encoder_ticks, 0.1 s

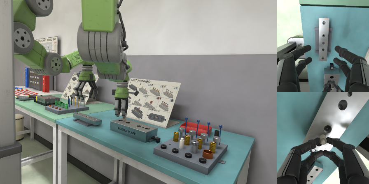R joints -37 12 48 37 138 120 -36, 485 103 59, 0 -2 -100, -85 -53 1, 11, tips 18 -13 146, 18 14 147, -18 5 143, -18 -5 143. L joints 22 -28 79 59 123 144 -79, 431 336 129, 0 0 -100, 100 0 0, 60, tips 18 38 147, 18 -38 147, -18 -38 147, -18 38 147. Torso joints 819. Base. Camera -197 -546 299, 78 62 -12, 63 -78 6
1627,2183,2590,2474,3619,3418,1635,11,18,-13,146,18,14,147,-18,5,143,-18,-5,143,2294,1735,2952,2722,3449,3688,1154,60,18,38,147,18,-38,147,-18,-38,147,-18,38,147,819,0,0,2048

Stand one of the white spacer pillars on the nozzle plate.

1627,2185,2580,2476,3625,3407,1642,0,18,8,136,18,-16,131,-18,-14,131,-18,15,132,2294,1735,2952,2722,3449,3688,1154,60,18,38,147,18,-38,147,-18,-38,147,-18,38,147,819,0,0,2048
